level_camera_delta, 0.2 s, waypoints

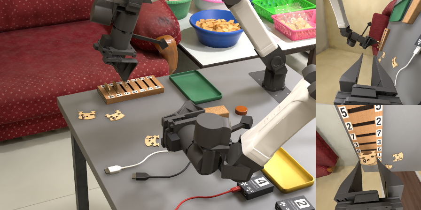R -83 727 1323, -29 96 -3, 44 11 -89, 44. L 89 658 1031, -37 -3 93, 1 100 3, 28. Camera 797, 1 53 85, 100 -2 0

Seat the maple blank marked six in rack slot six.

R499502500500500501496 L500500500500500500500
